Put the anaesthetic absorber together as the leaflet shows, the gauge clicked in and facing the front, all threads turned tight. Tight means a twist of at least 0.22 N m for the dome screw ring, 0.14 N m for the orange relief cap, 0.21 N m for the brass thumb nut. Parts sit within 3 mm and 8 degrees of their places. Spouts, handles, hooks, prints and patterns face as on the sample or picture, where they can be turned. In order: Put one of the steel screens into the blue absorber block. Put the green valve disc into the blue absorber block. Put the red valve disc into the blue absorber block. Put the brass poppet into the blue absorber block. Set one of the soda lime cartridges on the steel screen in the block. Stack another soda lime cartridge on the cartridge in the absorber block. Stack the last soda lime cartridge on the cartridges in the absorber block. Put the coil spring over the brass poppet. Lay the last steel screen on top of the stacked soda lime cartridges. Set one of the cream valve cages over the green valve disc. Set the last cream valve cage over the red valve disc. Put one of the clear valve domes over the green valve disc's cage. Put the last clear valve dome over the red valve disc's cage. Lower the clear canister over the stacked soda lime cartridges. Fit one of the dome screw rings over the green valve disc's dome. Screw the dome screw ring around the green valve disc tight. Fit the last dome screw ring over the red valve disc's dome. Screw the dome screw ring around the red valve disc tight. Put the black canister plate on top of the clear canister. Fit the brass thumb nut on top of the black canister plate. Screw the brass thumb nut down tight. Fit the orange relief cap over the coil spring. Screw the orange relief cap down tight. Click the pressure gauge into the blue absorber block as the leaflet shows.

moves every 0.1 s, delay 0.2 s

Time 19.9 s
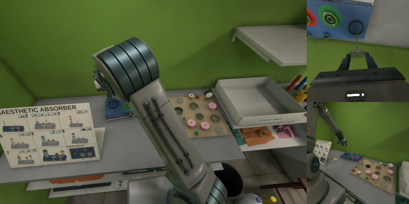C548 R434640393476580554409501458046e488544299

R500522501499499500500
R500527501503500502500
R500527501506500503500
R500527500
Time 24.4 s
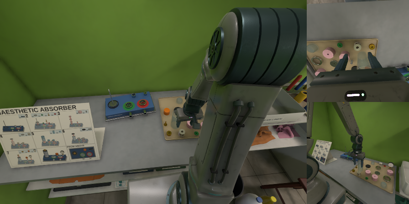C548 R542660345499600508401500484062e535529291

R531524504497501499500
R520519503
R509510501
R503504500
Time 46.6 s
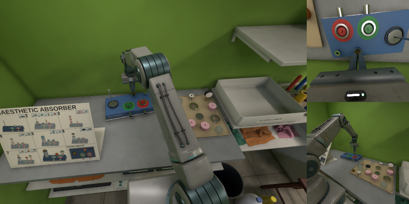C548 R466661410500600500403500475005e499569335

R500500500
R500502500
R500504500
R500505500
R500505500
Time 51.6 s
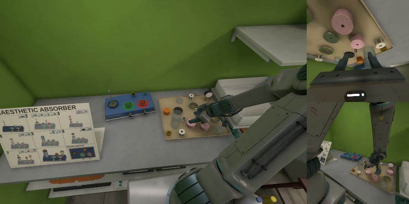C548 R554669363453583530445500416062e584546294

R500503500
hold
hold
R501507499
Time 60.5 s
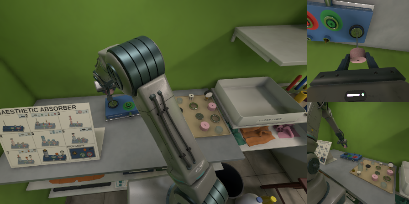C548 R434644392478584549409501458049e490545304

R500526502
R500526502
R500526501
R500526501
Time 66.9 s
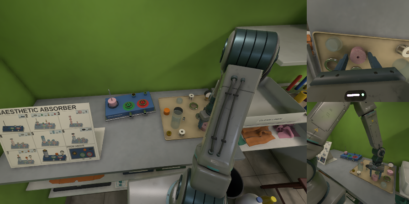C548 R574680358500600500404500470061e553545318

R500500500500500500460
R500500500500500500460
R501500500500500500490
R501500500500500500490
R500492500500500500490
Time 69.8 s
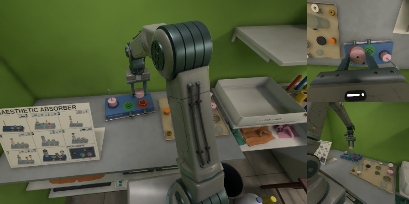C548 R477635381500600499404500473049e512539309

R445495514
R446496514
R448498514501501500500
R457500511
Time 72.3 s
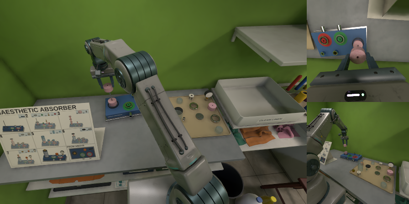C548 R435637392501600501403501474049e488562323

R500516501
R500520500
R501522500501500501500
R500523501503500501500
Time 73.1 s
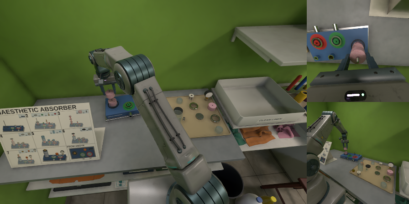C548 R435651392501600501403501474049e486565325

R501516501
R500511501
R500505501
hold
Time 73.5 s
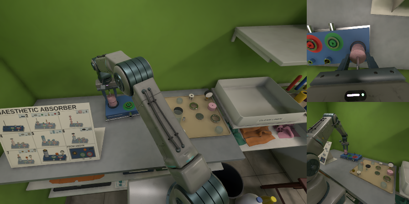C548 R435659392501600501403501474049e485568327

hold
R501500501500500500512
hold
R500500500
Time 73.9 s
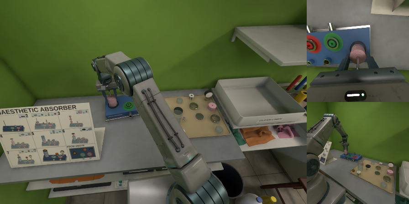C548 R435659392501600501403501474054e485569327

hold
R500494499
R500485499
R502470500
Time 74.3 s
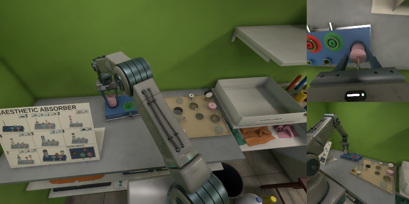C548 R435659392501600501403501474061e485569327

R504456500
R511449500
R521449499
R533460500
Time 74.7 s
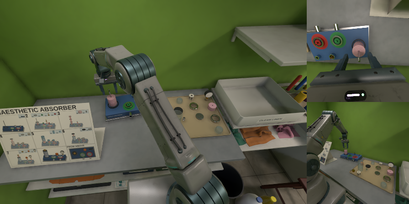C548 R436646392501600501403501474061e487564325

R544475501500501500500
R552493500
R556505500
R558512500
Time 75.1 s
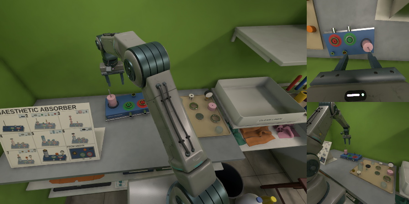C548 R450632393500600501403501475061e496554321

R558514501
R557515501500501500500
R557514501
R557514500
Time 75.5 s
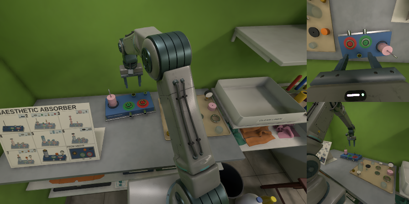C548 R474637393500600501403500475061e507547318

R557514500
R557514500
R557514501500501500500
R557514501
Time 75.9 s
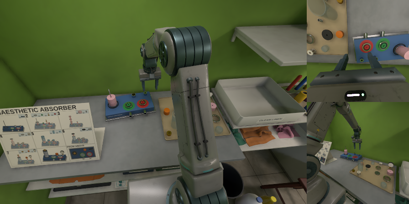C548 R497642394500600501403500476061e517543317

R558513501
R558513500
R558514500500501499500
R557514501
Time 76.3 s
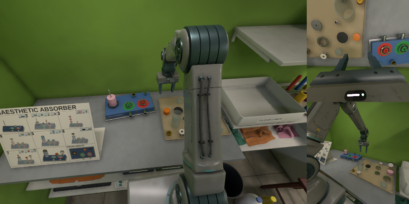C548 R521648394500600501403500477061e526543319

R557514501
R557514501
R557514500500501500500
R557515500
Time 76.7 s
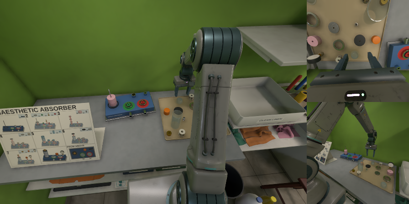C548 R544654395500600501403500477061e535545321

R557515501500501500500
R557517500
R556518501
R555520501
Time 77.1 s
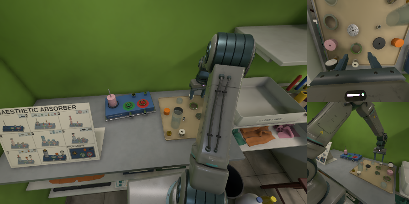C548 R567660396500600500402500478061e546549326

R553521500500501500500
R544522500
R530520500
R515515500
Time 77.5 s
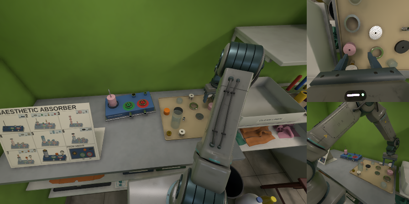C548 R589668396500600500402500479061e558557330

R505507500
hold
hold
hold
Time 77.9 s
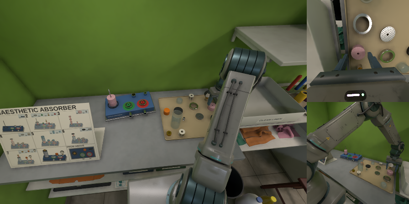C548 R595673396500600500402500479061e564563332

R500506500
R500513500
R500517500
R500515500
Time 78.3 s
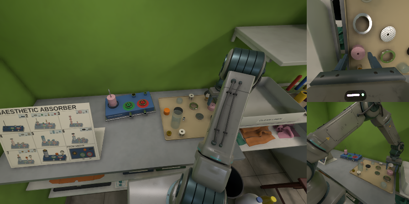C548 R595675396500600500402500479061e564563333

R499509499
hold
R500500500
hold
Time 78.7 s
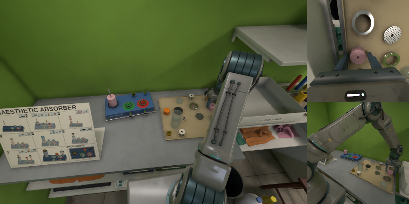C548 R595680396500600500402500479061e565566334

R500500500500500500460
R500500500500500500460
R500500500500500500460
R500500500500500500490
R500499500500500500490
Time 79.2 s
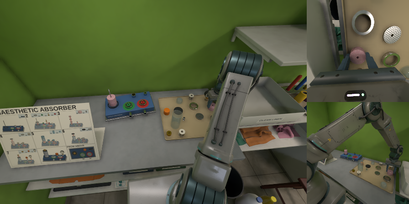C548 R595680396500600500402500479047e565566334

R497492500500500500490
R491483500
R477476500
R462475499
R451476499
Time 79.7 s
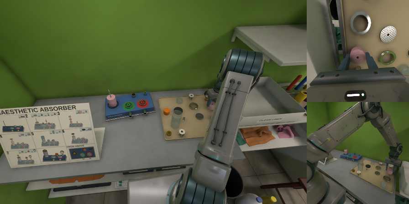C548 R593676396500600500402500479047e563564333

R448478499500499500500
R447479499
R446481499
R446482500
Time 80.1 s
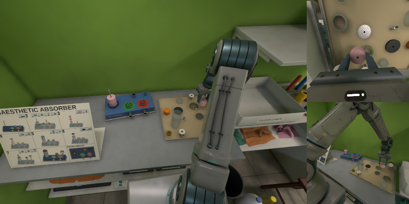C548 R573666396500600501402500479047e553555329

R446482500499499500500
R446483499
R445483499
R445484499
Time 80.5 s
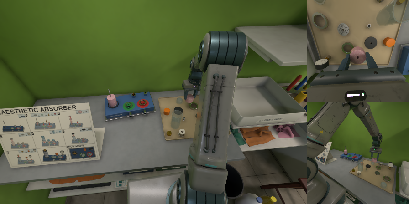C548 R551659395500600500403500478047e541548325

R445483499
R446484499500499501500
R446484500
R445485500500499500500
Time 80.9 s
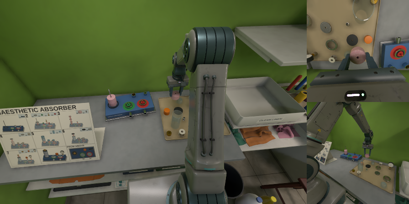C548 R529652394500600500403500478047e531545321

R445485500
R445485499500499500500
R446485499
R445485499
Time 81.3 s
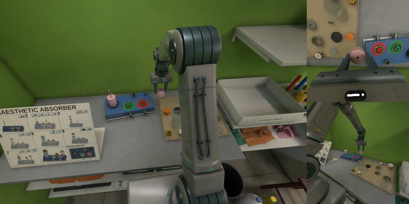C548 R507646394501600500403500476047e522543319

R445486500
R445486499
R445486499500499501500
R445487499
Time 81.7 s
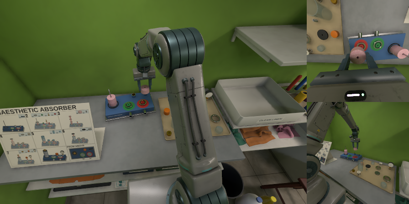C548 R484640393500600500403500476047e514544318

R445488500500499500500
R445488500
R445489500
R446492499
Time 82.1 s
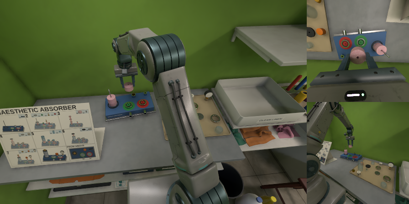C548 R461635392500600500403500475047e504548319

R449495499
R460501500
R474505500
R488505500
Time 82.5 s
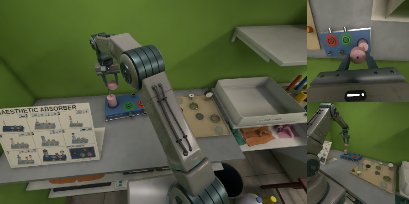C548 R440632392501600500403501475047e493557321

hold
hold
hold
hold
R500502500
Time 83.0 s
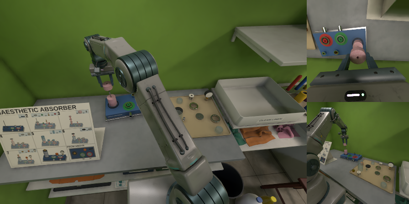C548 R435633392500600500403500475047e488561323

R500503500
R500504500
R500504500
R500503500
R500503500
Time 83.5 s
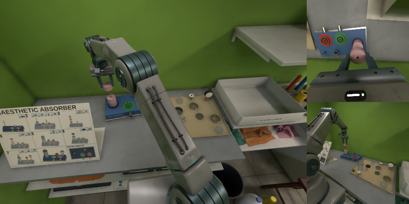C548 R435634392500600500403500475047e488561323

R500502500
R501503500
R501502500
R501502500
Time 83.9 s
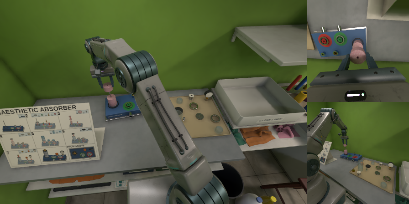C548 R435636392500600500403500475047e488561323

R500501500
hold
hold
hold
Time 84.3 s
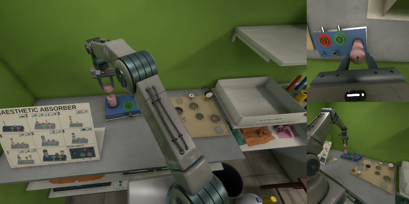C548 R435637392500600500403500475047e488561323

R500503500498499499500
R500508501497499499500
R500517501
R500524500
R501527500502501500500
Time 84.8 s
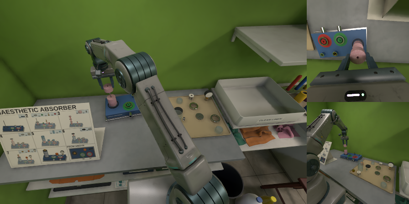C548 R435638392501600498403501474047e487563324

R500527501503501500500
R500520500
R500512500
hold
